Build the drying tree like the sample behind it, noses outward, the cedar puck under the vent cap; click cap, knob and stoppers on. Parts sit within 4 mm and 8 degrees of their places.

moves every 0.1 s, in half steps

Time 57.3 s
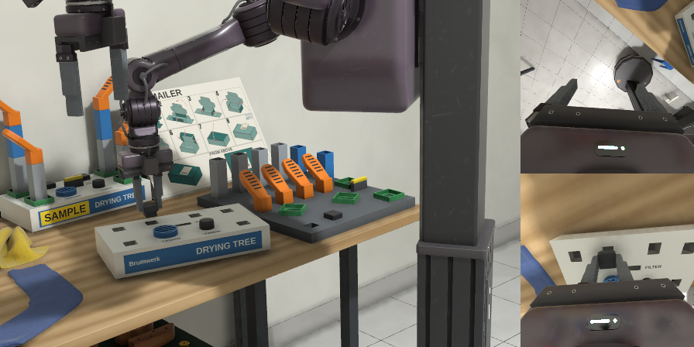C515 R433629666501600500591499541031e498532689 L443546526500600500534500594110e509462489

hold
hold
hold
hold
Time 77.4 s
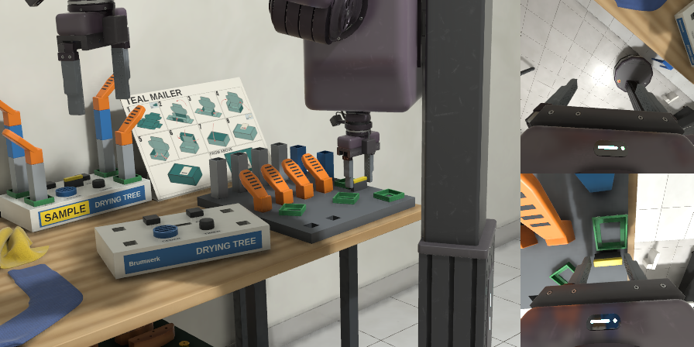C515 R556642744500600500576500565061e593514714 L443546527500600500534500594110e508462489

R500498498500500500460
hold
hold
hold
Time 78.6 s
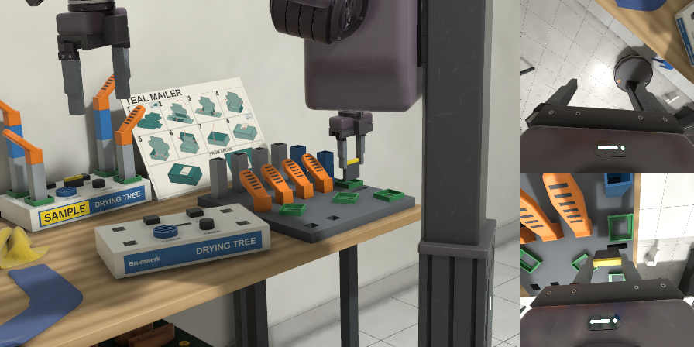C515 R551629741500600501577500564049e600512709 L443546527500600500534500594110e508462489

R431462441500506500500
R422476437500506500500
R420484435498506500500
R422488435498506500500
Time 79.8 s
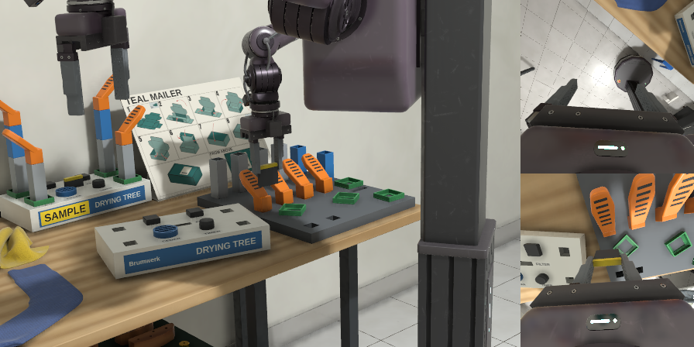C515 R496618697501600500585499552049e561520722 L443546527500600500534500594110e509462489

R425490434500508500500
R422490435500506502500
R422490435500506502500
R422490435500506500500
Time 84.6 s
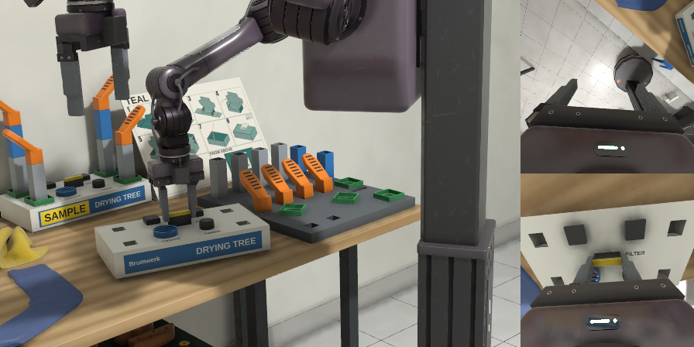C515 R450634660500600500591500541049e505532697 L443546526500600500534500594110e509462489

hold
R504524501
hold
hold
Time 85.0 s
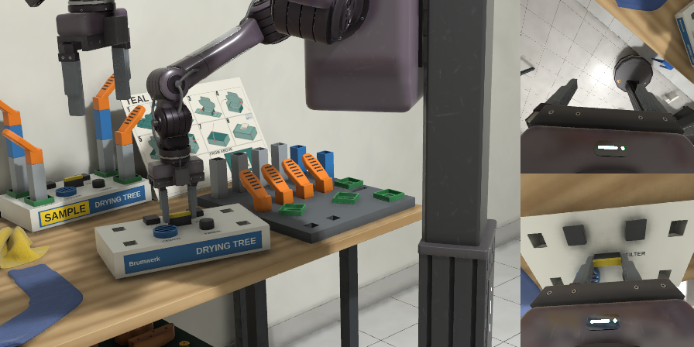C515 R450634660500600500591500541049e504532697 L443546526500600500534500594110e508462489

R504512501
R504504501500500500510
R504500501500500500509
hold
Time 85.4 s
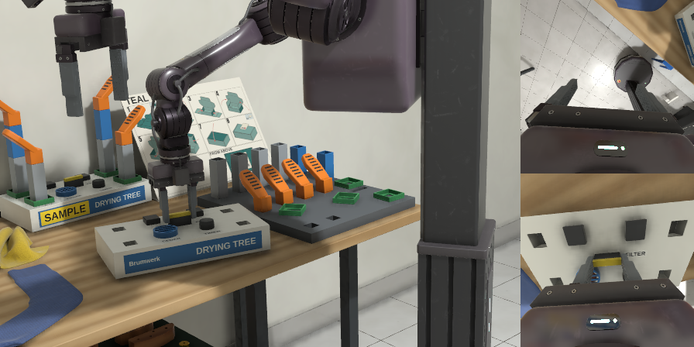C515 R450634660500600500591500541049e505532698 L443547526500600500534500594110e508462489

hold
R504496501
R504474501500502500500e499482504
R509452506500506500500e506472513
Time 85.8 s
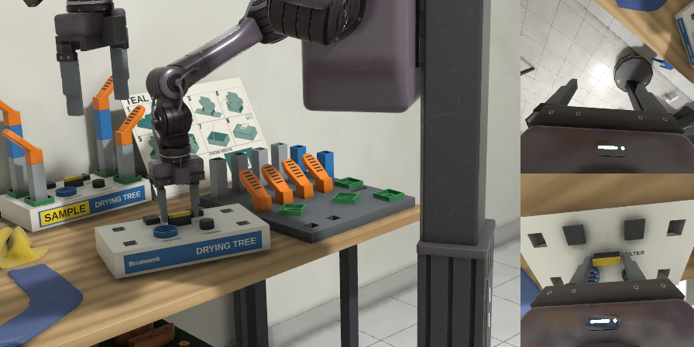C515 R450633660500600500591500540058e505530698 L443546526500600500534500594110e509462489

R531444520498512500500e527472533
R552446536498516500503
R570460549500520500500
R580480555500522500500
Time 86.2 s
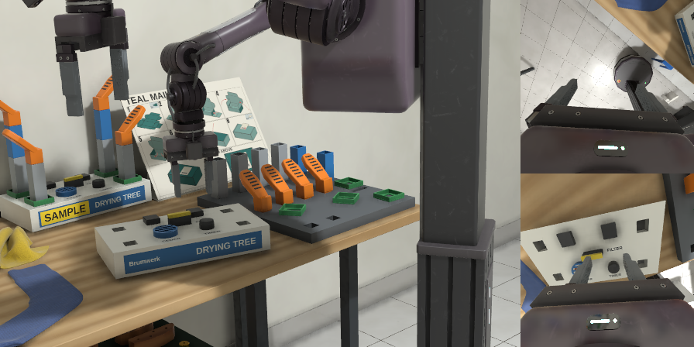C515 R460621667500600500596500529058e515525708 L443546526500600500534500594110e509462489

R582496555500522500500
R582504555500522500500
R582508555500524500500
R582512555500524498500
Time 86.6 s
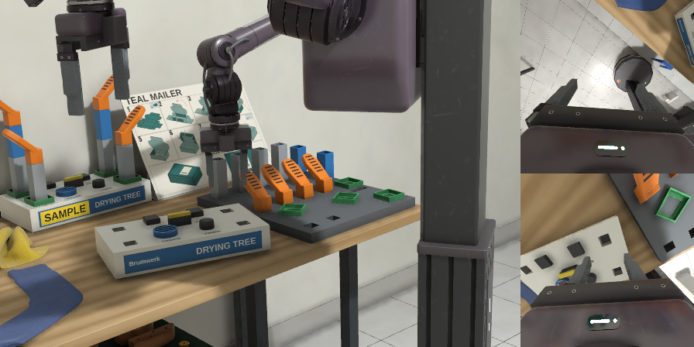C515 R478621680500600500599500511061e535524718 L443546526500600500534500594110e509462489

R582514555500524498500
R582514553498524500500
R580518553500524500500
R578522555500522500500
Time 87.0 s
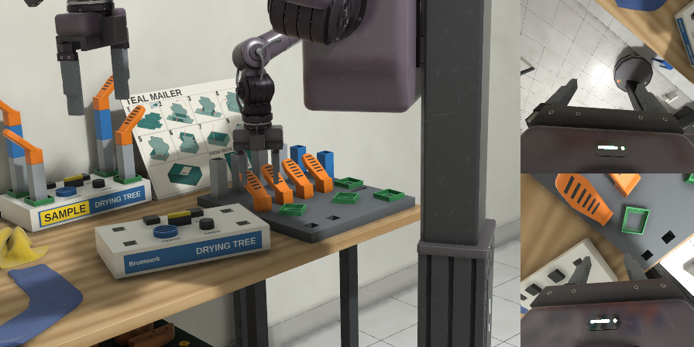C515 R496624692500600500600500492061e555523722 L443546526500600500534500594110e509462489

R576532552500520500500
R571542547500520500500
R551546534500516500500
R529544519500512500500
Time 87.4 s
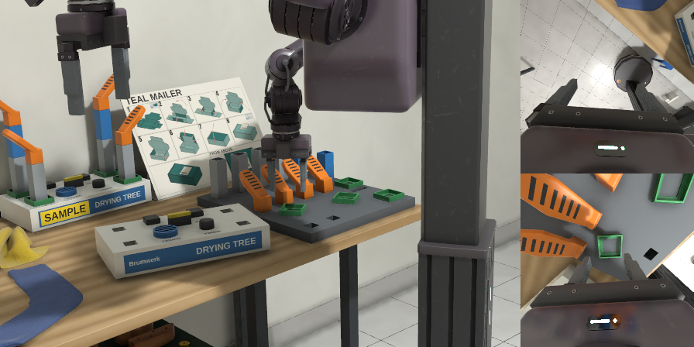C515 R510632701500600500598500479061e569522721 L443546527500600500534500594110e509462489

R513534508
R504522501502502500500
R502510498502502500500
hold
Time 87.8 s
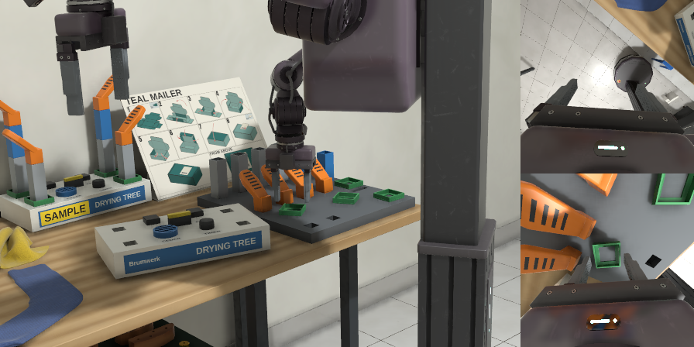C515 R512639703500600500597500475061e568523721 L443546527500600500534500594110e509462489

hold
hold
hold
hold
R500498498
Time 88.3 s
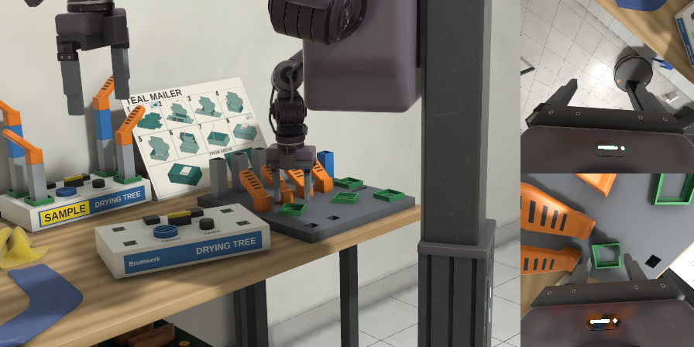C515 R512639703500600500597500474061e568523721 L443546527500600500534500594110e509462489

R499498496
hold
hold
hold
R502500500
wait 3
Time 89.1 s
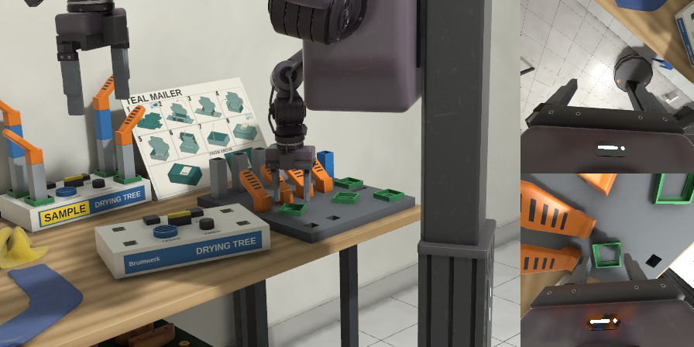C515 R512639703500600500597500474061e568523721 L443546527500600500534500594110e509462489

R502512498e486500501
R502524498
R500526500
R502522500
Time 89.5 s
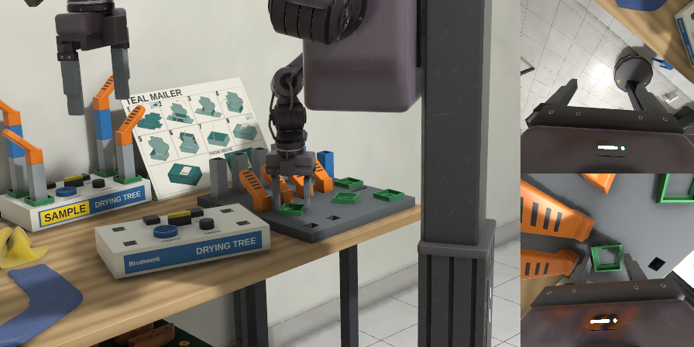C515 R512642703500600500597500474061e565524721 L443546526500600500534500594110e509462489

R500512498
hold
hold
R502498498500500500496
hold
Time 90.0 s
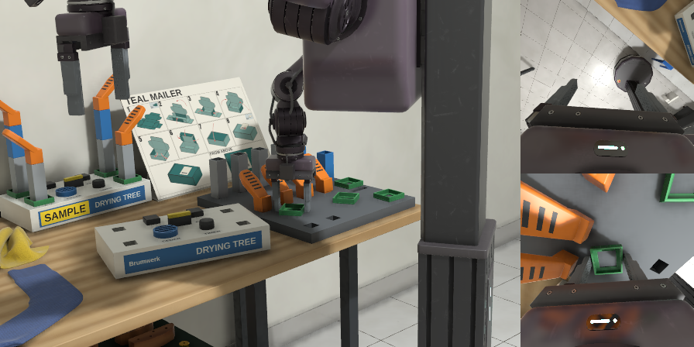C515 R512645703500600500597500474061e564525721 L443546526500600500534500594110e509462489

hold
hold
R502498500500500500496
hold
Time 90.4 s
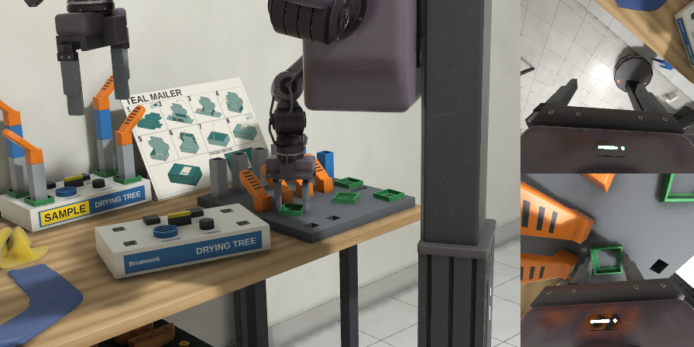C515 R512645703500600500597500474054e564525721 L443546527500600500534500594110e509462489

R502500500500500500496
hold
R500494498500500500496
R498474498500498500505
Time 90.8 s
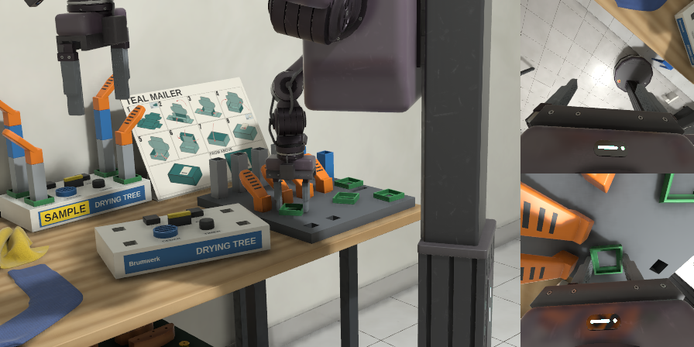C515 R512644703501600500597499475053e564525721 L443546526500600500534500594110e509462489

R495450495500496500500
R474432485500492500500
R450426473500486500500
R427438463500484500500
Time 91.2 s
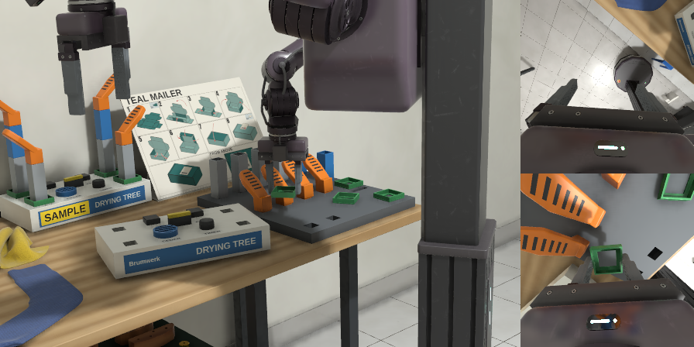C515 R506631700500600500598500481053e565522722 L443546527500600500534500594110e509462489

R416456459500484500500
R408472455500482500500e401504495
R407480455500482500500
R407486453500482500500
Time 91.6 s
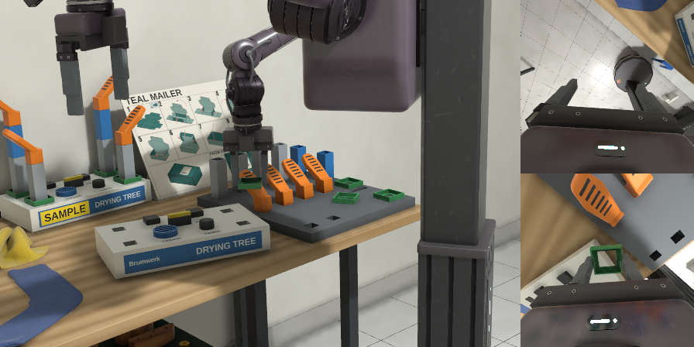C515 R486624690500600500600500494053e545523721 L443546527500600500534500594110e508462489

R409490451500482500500
R407494453500480502500
R407496455500480502500
R407496453500480500500
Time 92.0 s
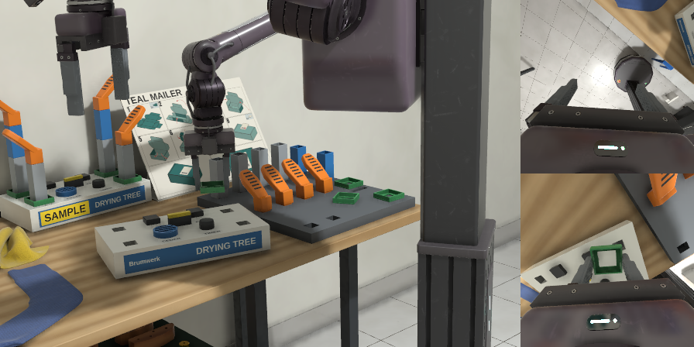C515 R464623680501600499600499509053e524525713 L443546526500600500534500594110e509462489

R407494453502480500500e409498441
R407494453502482502500e412498433
R407496455500482502500e420500427
R408498455500482502500
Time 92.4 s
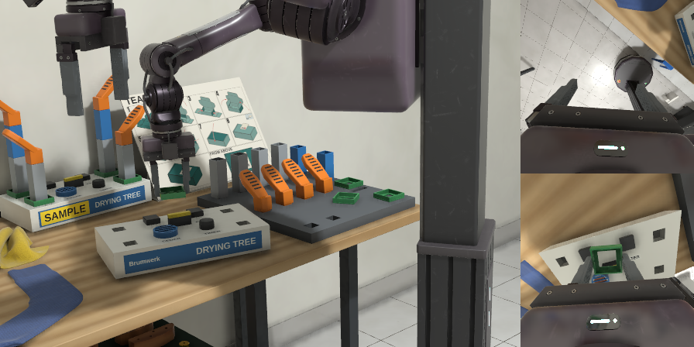C515 R443622669501600500597499524053e504525699 L443546526500600500534500594110e509462489

R410502455500482502500
R414512458500484500500
R422524462500486500500e439514373
R438532471502488502500e455524376
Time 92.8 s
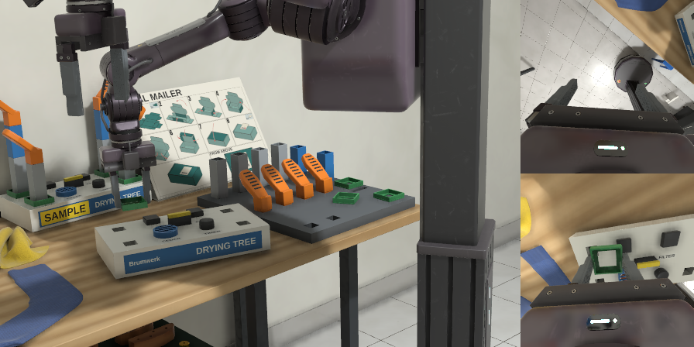C515 R423625659502600499593499536053e489527675 L443546526500600500534500594110e509462489

R458538482501492504500e474538386
R481536493500496502500e489534413
R496524501500496502500e495524450
R503510505
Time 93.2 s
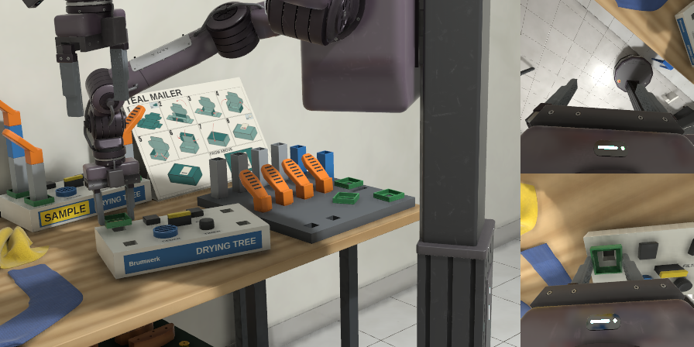C515 R416633657501600500591500541053e486533658 L443547526500600500534500594110e509462489

hold
hold
hold
hold
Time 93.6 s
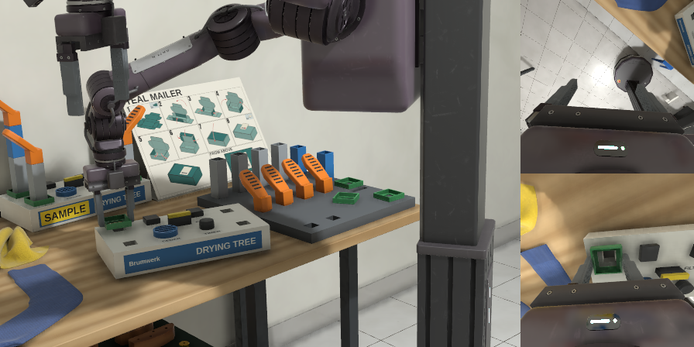C515 R416633657500600500591500541053e486534657 L443546526500600500534500594110e509462489

hold
hold
hold
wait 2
R508504501
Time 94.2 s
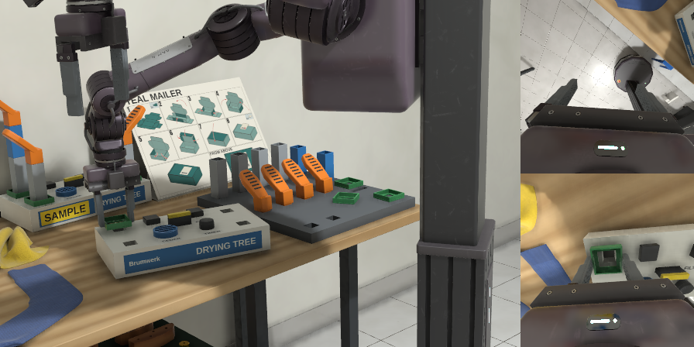C515 R416634657500600500591500541053e486534657 L443546526500600500534500594110e509462489

R510510502
R508510499
R506506501
hold
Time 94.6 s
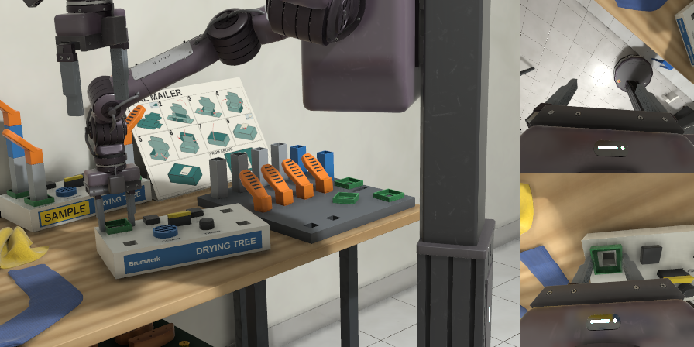C515 R417636657500600500591500541053e486536655 L443546526500600500534500594110e509462489

hold
hold
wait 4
R512500500
R514498501
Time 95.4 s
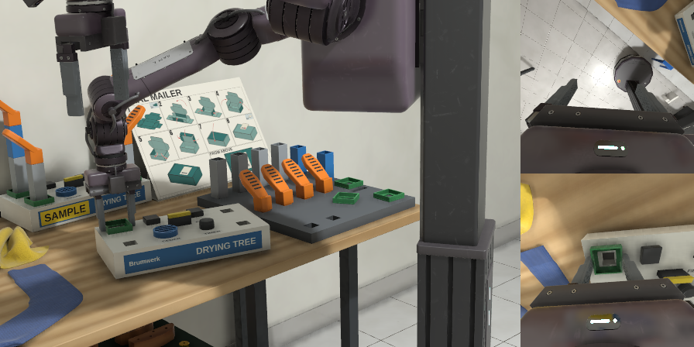C515 R417636657500600500591500541053e486536656 L443546526500600500534500594110e509462489

hold
R510498502
hold
hold
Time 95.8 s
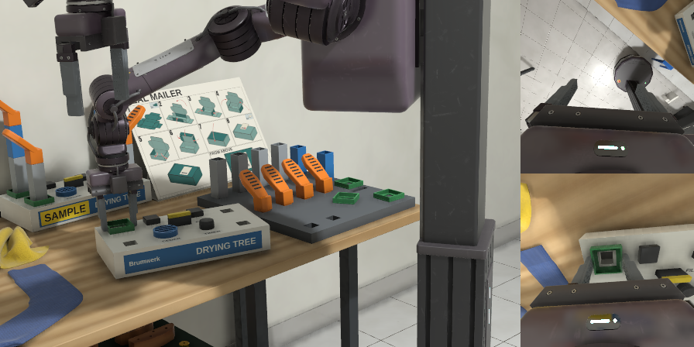C515 R418636657500600500591500541053e486535658 L443546526500600500534500594110e509462489

hold
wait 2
R504498501
hold
hold
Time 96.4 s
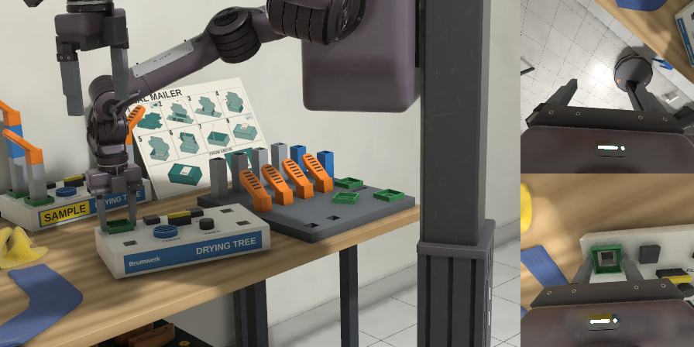C515 R417636657500600500591500541053e486535657 L443546526500600500534500594110e509462489

R506498501
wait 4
R508498501
hold
hold
hold
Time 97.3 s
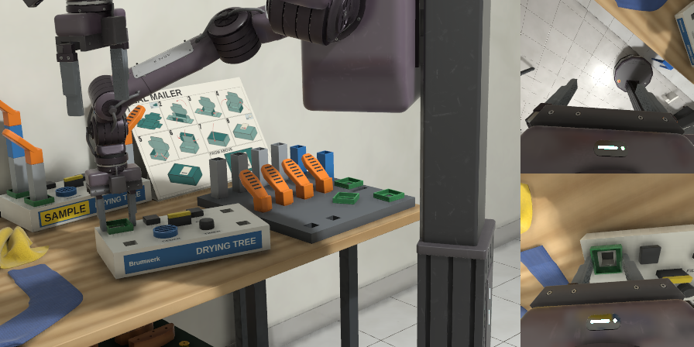C515 R417636657500600500591500541053e486535657 L443546526500600500534500594110e509462489

R510498502
hold
hold
hold
hold
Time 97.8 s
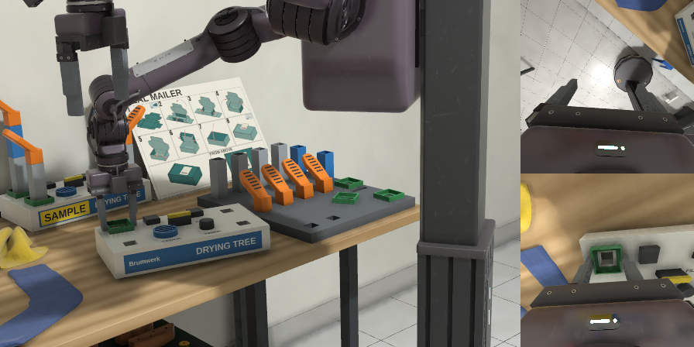C515 R417636657500600500591500541053e486535658 L443546526500600500534500594110e509462489

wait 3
R508498501500500500510
R508498501500500500509
hold
hold
R508494501
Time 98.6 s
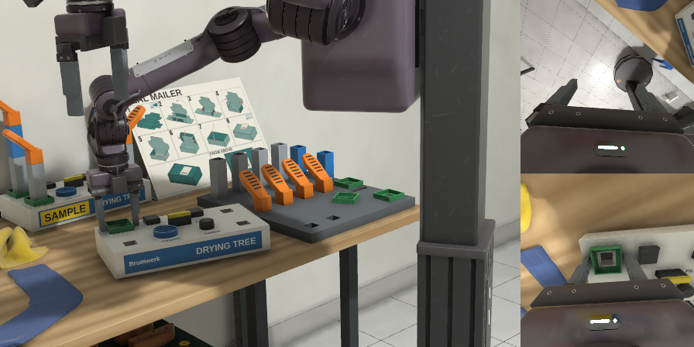C515 R418636657500600500591500541062e486535658 L443546526500600500534500594110e509462489

R513474504500502500500
R523456508500506500500
R543454520500508500500
R563460532500508500500
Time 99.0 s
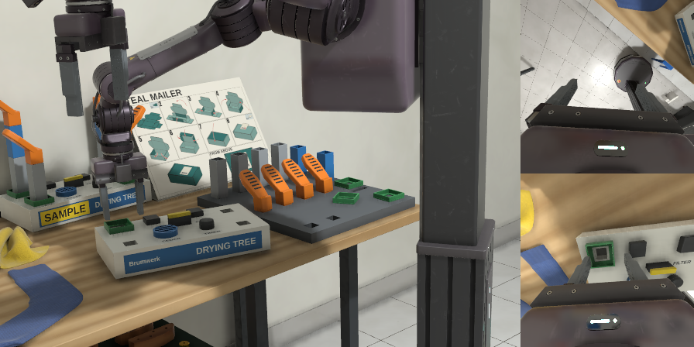C515 R422629659500600500593499537062e489528673 L443546526500600500534500594110e509462489

R576468538498510500503
R588480540498512500500
R594490543500514500500
R595496546500514500500
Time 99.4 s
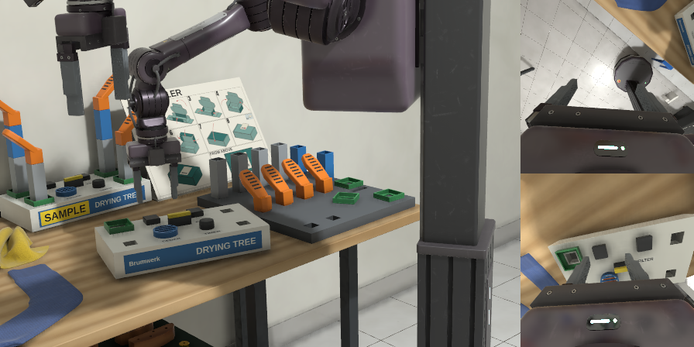C515 R440624669500600500596500528065e502524696 L443546526500600500534500594110e509462489

R595502546498514498500
R597504546498516498500
R595502548500516500500
R595502548500516500500
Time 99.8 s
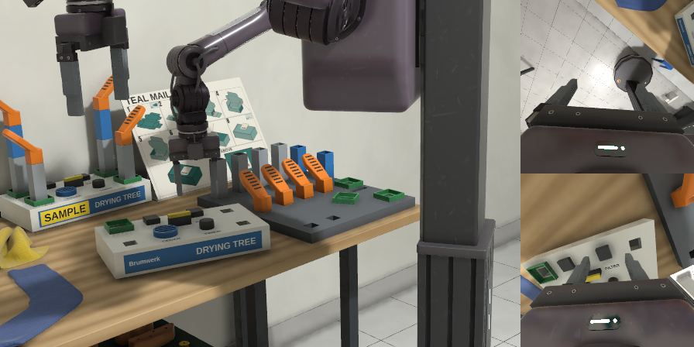C515 R461624679500600500599500517065e520523711 L443546526500600500534500594110e509462489

R597502548500516498500
R595502546500516498500
R595502546500516500500
R595502548498516500500
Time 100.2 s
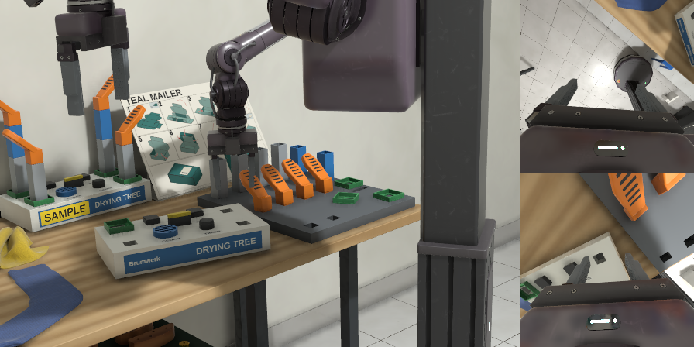C515 R479625688500600500600500506065e541522720 L443546526500600500534500594110e509462489

R593502547498516500500
R593502547500516500500
R593502545500516500500
R593502545500516498500
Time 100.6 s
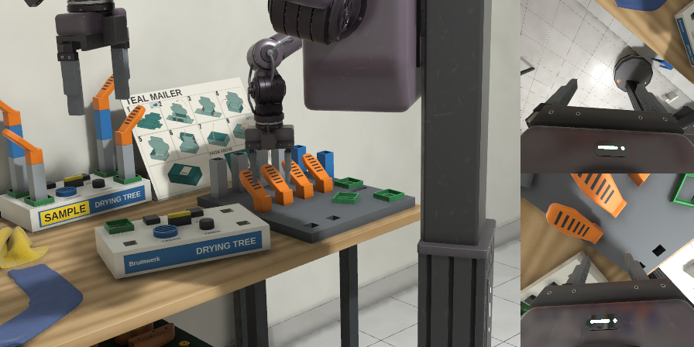C515 R503626700500600500600500491065e564520722 L443546527500600500534500594110e509462489

R593502547500516498500
R593502545500516500500
R593504545500514500500
R593506547500514500500
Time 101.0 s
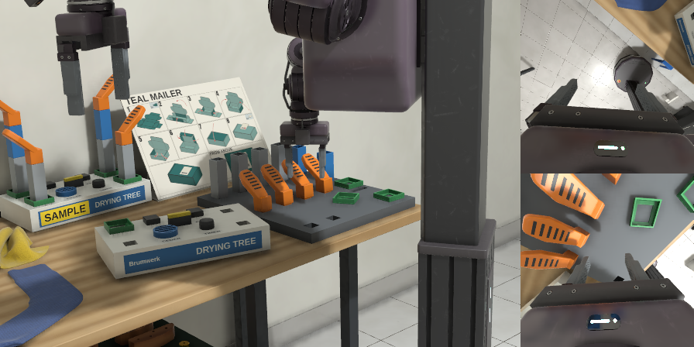C515 R523626711500600500598500480065e585516717 L443546527500600500534500594110e508462489

R592514545500514500500e573484466
R590524543500514500500e558488470
R573534535500512500500e531494483
R550542525502508500500e507498497
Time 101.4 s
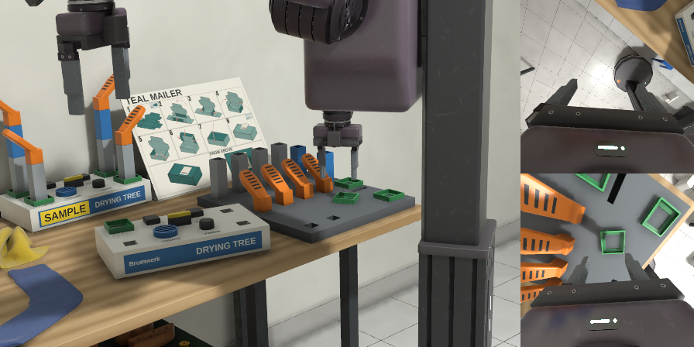C515 R541631719500600499596500470065e598514711 L443546527500600500534500594110e508462489

R528540513502506500500e491502506
R511530504e488506508
R504516501e489504506
Re493500505
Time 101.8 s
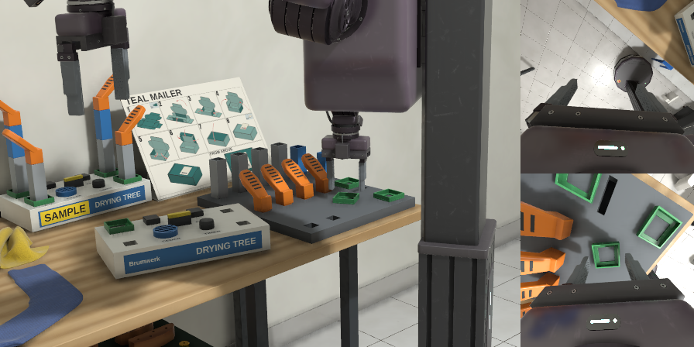C515 R546639722500600500594500467065e596514712 L443546527500600500534500594110e508462489

hold
hold
hold
hold
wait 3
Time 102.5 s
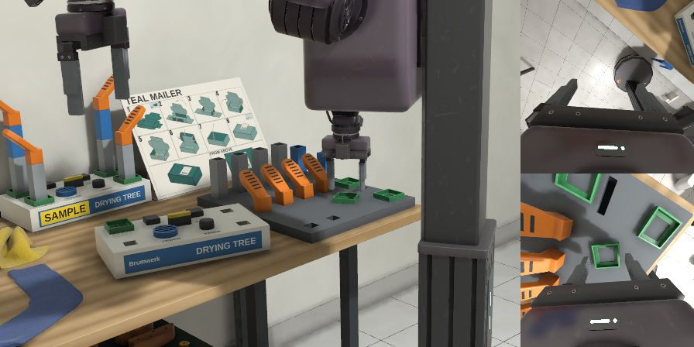C515 R546639722500600500594500467065e596514712 L443546527500600500534500594110e508462489

R500512498
R499524496
R498526498
R500522500
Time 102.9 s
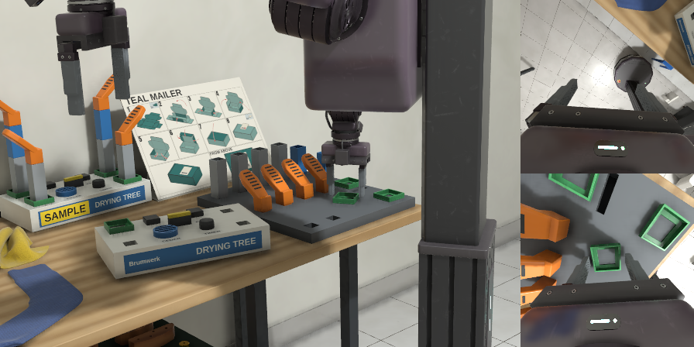C515 R546643722500600500594500467065e592515714 L443546527500600500534500594110e508462489

R502512498
R502502498500500500500
R502498498
R500498498500500500496
